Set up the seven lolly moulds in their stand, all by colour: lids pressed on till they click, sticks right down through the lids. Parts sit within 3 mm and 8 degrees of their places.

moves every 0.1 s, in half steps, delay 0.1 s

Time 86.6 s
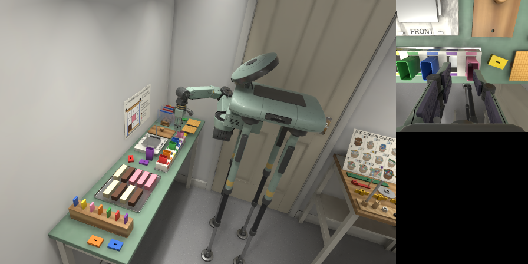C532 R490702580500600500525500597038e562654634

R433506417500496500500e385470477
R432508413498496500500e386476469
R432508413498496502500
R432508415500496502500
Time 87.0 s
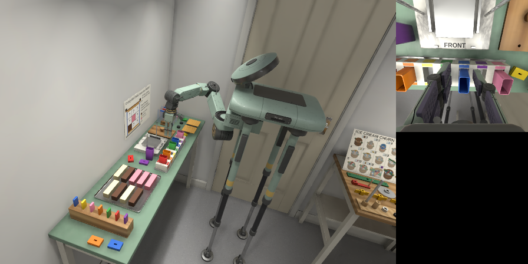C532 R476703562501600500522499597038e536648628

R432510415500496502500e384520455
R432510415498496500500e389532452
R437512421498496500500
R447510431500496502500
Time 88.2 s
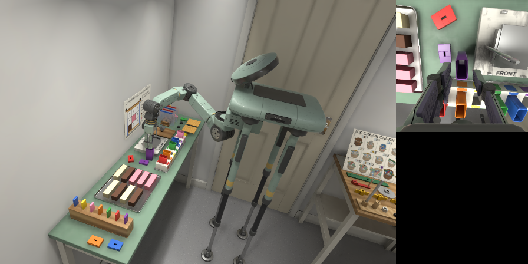C532 R453707532500600500517500599038e500650609

R500528500
R502542500
R502544500
R500534498
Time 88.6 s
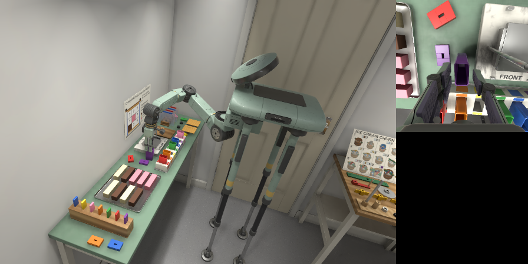C532 R453714532500600500517500599038e500652610

R500518500
R500508500
hold
R500500500
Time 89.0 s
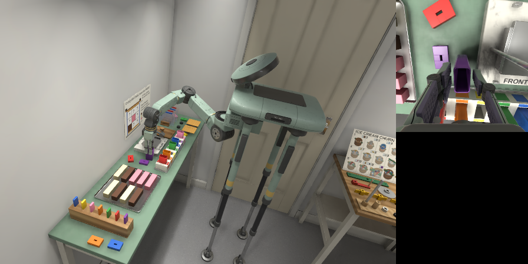C532 R453718532500600500517500599038e499655610

R500500500500500500483
hold
hold
hold
hold
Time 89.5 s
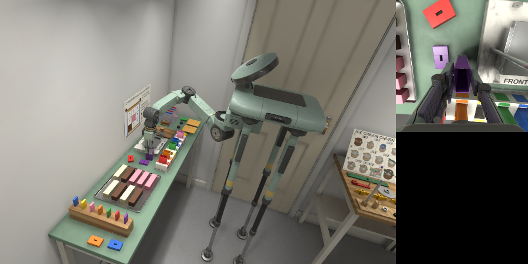C532 R453718532500600500517500599025e499655610

hold
R500490500
R502476502
R507454509
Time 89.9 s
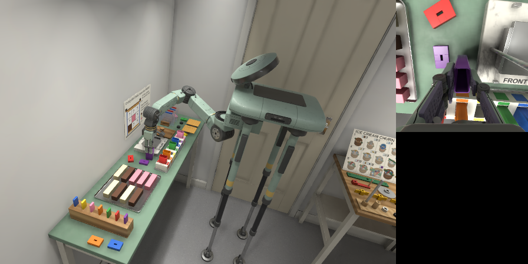C532 R453717532500600500517500599025e499655610

R517430518500502500500
R527420530500504498500
R541424544500504498500
R553436557
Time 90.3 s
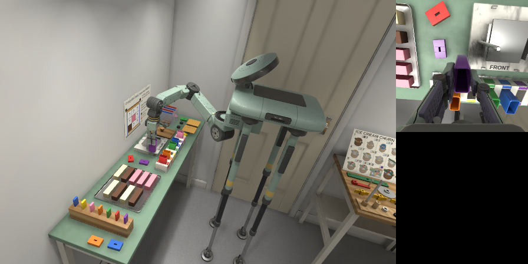C532 R457702537500600500519500598025e505649612

R560448564502504500500
R563458567
R565466571502502498500
R568472575500504498500e593508542
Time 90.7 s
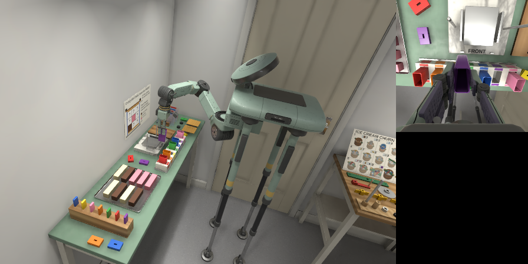C532 R470691551499600500521500598025e521646622

R568476575e597512538
R568492573500504498500
R565514571502504498500e605520526
R554542561502504498500e602512517
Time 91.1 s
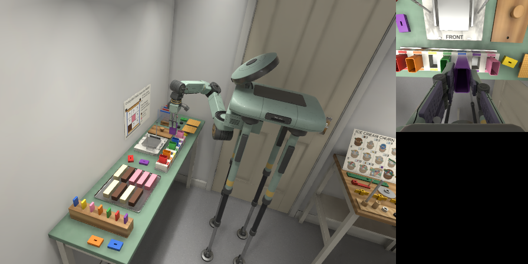C532 R485688567499600500524501597025e542649630

R539566541500504498500e573526513
R524572525500504498500e542536512
R510556511e517528507
R502530502
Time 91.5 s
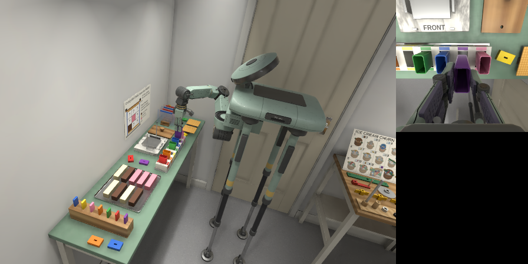C532 R492701575500600500527500596025e559655634

R500512498
hold
hold
R498508502
R497516505
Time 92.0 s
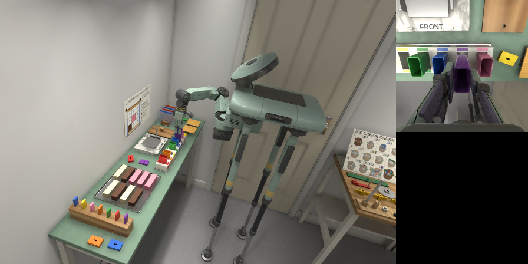C532 R492703575500600500527500596025e559657634

R498528502
R500536500
R500540500
R500540500
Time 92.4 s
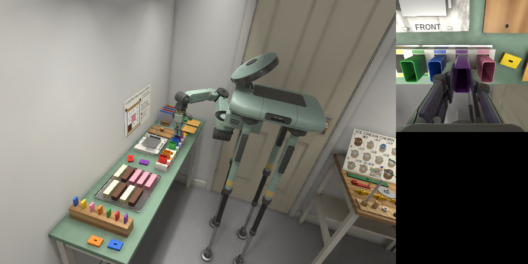C532 R492709576500600500527500596025e559660635

R500530500
R500520500
R500510500
hold
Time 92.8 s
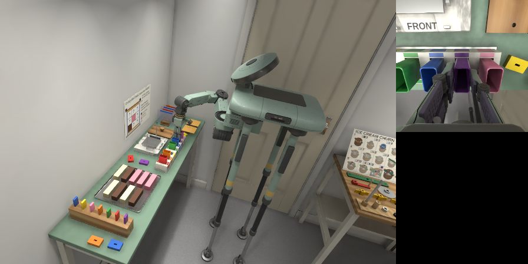C532 R492716576500600500527500596025e559663636

hold
R500502500500500500513
hold
hold
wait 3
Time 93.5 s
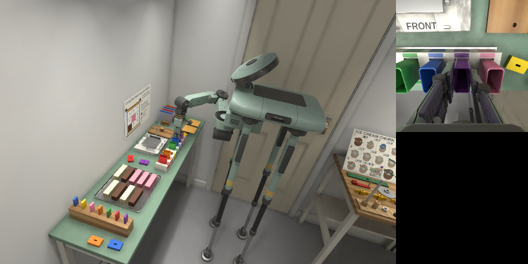C532 R492716576500600500527500596027e559664636

hold
hold
R500492500
R500476500
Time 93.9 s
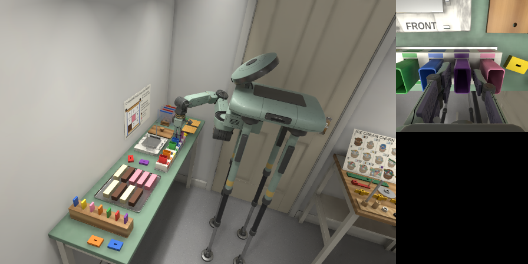C532 R492716576500600500527500596038e559664636

R500458500
R500444500
R496446513502508500500
R489460536502520502500
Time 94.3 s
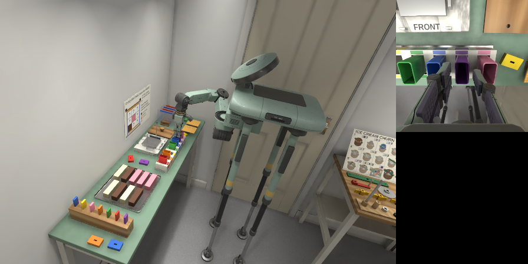C532 R492708576500600500527500596038e559660635

R485474561503528504500
R480482584503532506500e544492495
R476488597505536505500
R475492599505536505500
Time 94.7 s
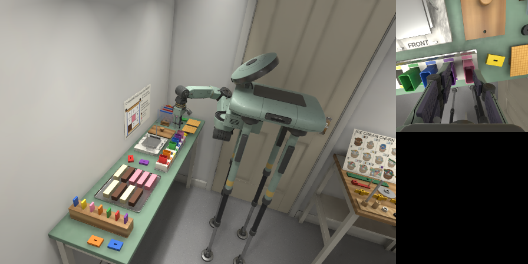C532 R489701588497600502544499590038e566657634

R473494603505536505500
R473496601505534505500
R475496601505534505500
R473496603505536505500
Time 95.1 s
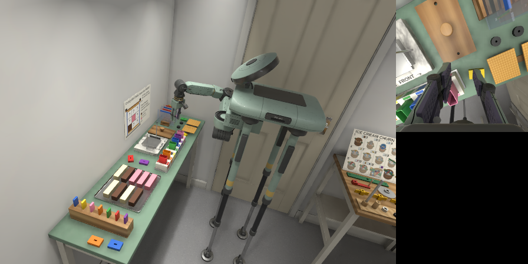C532 R483700610495600506567499575038e570657634

R473496601505534505500
R473496603507534505500
R475496601507534505500
R473496601505536505500
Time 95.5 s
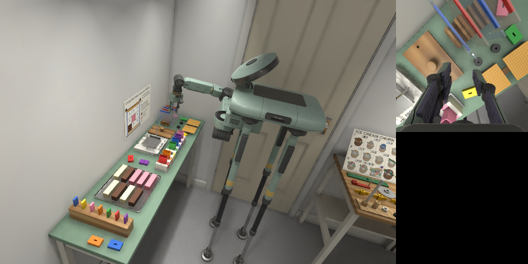C532 R478699632494599510584500555038e570657634

R471496604505536505500
R473496601507534505500
R473496601507536507500
R473498601505536507500
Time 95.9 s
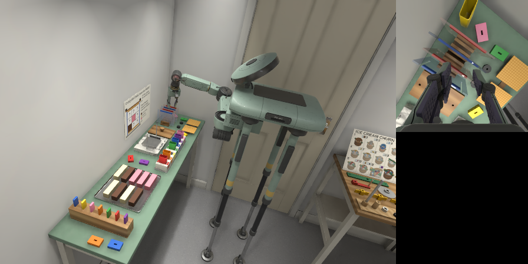C532 R472698654494599514595501531038e564656634

R473500599505534505500
R472506597507536505500
R477514576507532505500
R484522553505526505500
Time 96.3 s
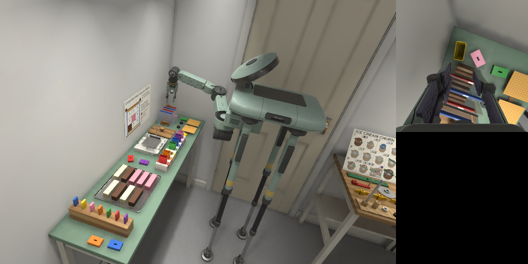C532 R467698676495598518600505504038e553656634

R490530530505516503500
R494534511
R498528500
R500514500
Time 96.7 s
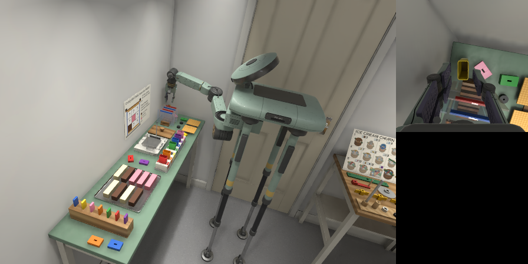C532 R465704684495598521599507491038e549659634

hold
hold
R500510498
R497522496
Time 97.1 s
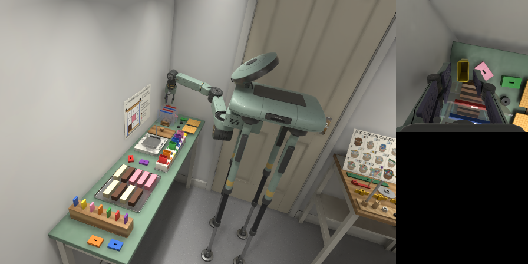C532 R465706684495598522599507491038e549660634

R498526498
R500524498
R500534500
R500542500
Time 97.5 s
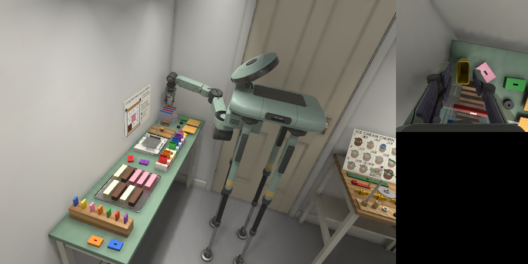C532 R465711683495597522599507491038e550662635

R500536500
R500524500
R500512500
hold
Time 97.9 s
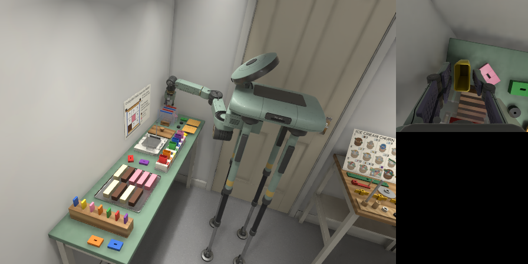C532 R464718683495598522599507492038e551665636

hold
R500500500500500500483
hold
hold
hold
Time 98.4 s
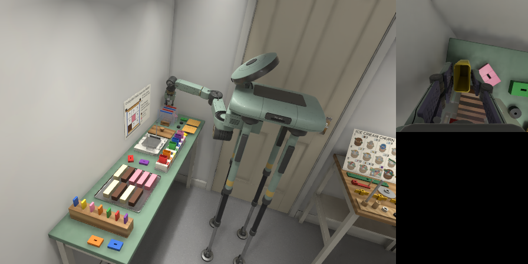C532 R464718683495598522599507492029e551666636

hold
hold
R500490500
R500474500
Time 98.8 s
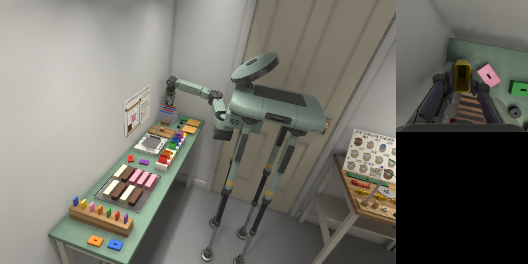C532 R464718683495598522599507492025e551666636

R500446500
R500418498
R500402498
R500396500500502500500
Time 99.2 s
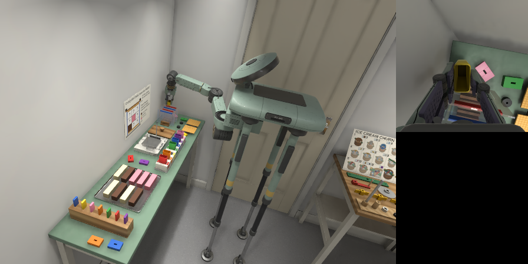C532 R464704683495598522599507492025e550660635

R502410490500510500500
R503434469500522498500
R505454443498530498500
R510472418498536498500
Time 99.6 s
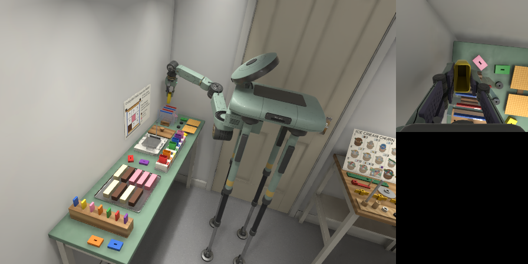C532 R465687679498598522598507481025e547650632

R513486401498538498500
R514496393498538498500
R514502393496536499500
R513504389496536499500
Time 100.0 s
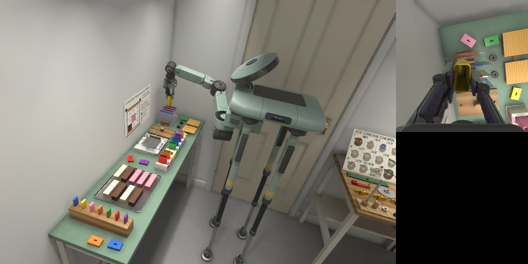C532 R468684657504598521589506455025e551645630

R514506391498536498500
R514506391498536498500
R514506391496536499500
R513504387496536501500
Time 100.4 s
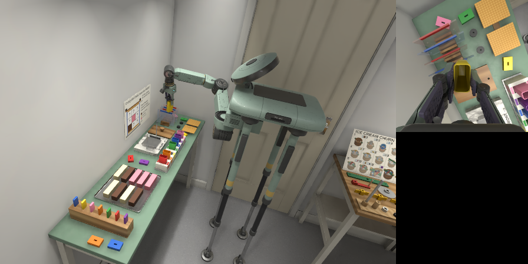C532 R471685634510598518574505433025e553641628

R513504389496534501500
R513506387496536499500e481498497
R512506391496536499500e470514503
R511506389498536498500e471500496
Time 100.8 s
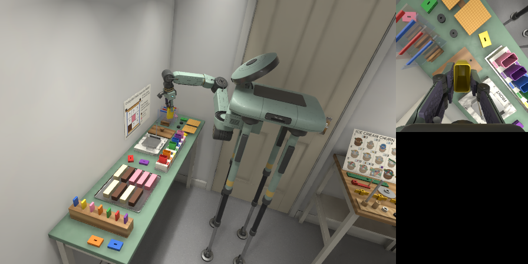C532 R474686610514598514554504416025e551638627

R513504387498536498500
R513504389496536499500e468490491
R513506389496536501500e461502494
R511506389496534501500e453510495
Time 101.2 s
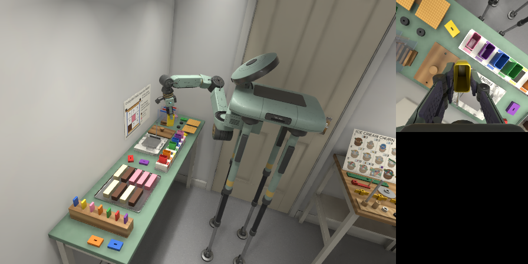C532 R477687586518598509529503404025e545636625

R511504389496536499500e448508492
R511504387496536499500e441508487
R512506391498536498500e441508485
R513510389498538498500e433518484
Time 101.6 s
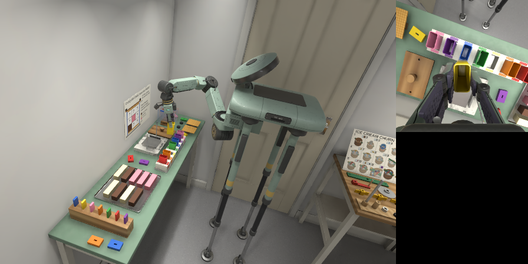C532 R479688562520598502503502400025e534637623

R511514397496536501500e435524484
R509522412496534501500e443526486
R505534441496526501500e464520491
R504552471498514500500e482520501
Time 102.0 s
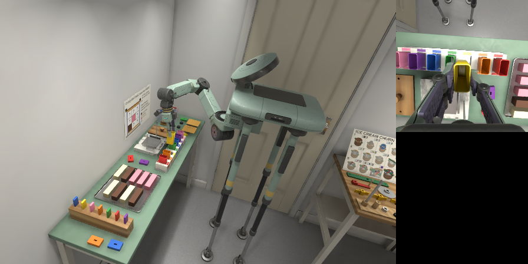C532 R482692541520598496478501403025e520641619

R501556492
R500550498
R498532500
R500516500
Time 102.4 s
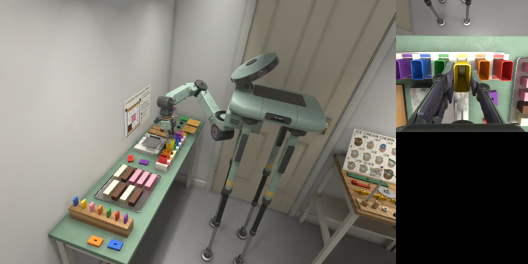C532 R482703539520598495474500403025e517645619

hold
hold
hold
R498510502
R499526504
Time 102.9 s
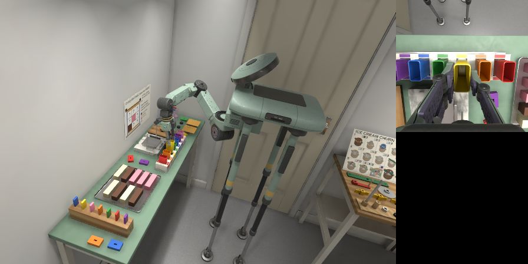C532 R482704539520598495474500403025e517646619

R498542502
R500550500
R500544500
R500530500
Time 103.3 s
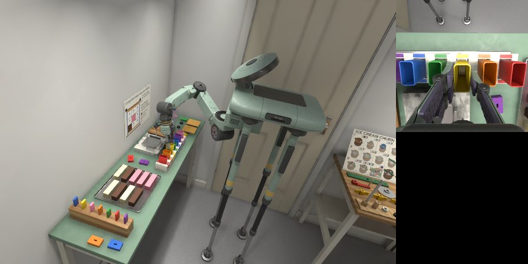C532 R482712540520598495474501403025e516649620

R500516500
hold
hold
R500500500500500500513
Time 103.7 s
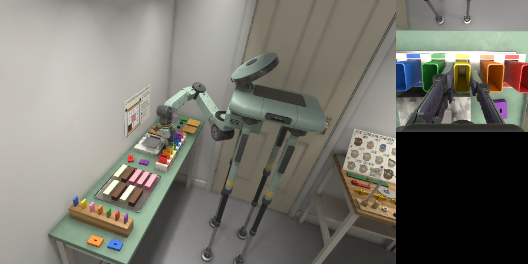C532 R482716540520598495474500403025e515650620

hold
hold
hold
hold
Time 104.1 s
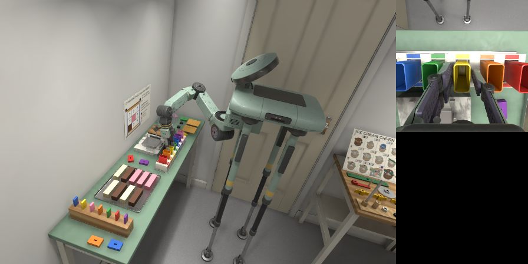C532 R482716540520598495474500403038e515650620

hold
R500498500
R500486500
R500470500
R500452500
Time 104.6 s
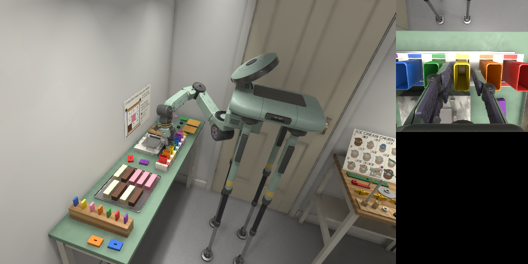C532 R482714540520598495474500403038e516650620

R501442504500500500508
R502456526
R506474554500500502500
R510490579501498504500e569520540
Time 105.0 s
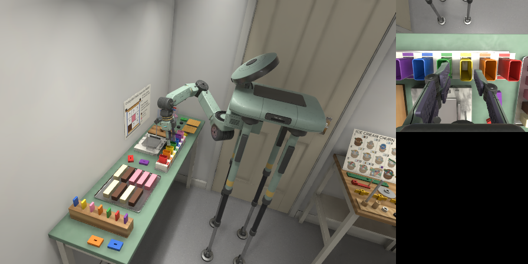C532 R482704543519598495474500403046e519646621

R513498595501498504500e582530544
R514506605501498504500e587532539
R514510603503498504500e586530533
R514510605503498504500e585532527
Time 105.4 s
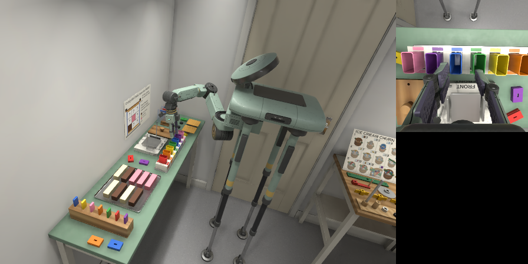C532 R485703564516599495475499403046e536651630

R514510603503498504500e587510515
R514510603503498504500e588492505
R513510601503498504500e580502504
R514512603503498504500e571514503
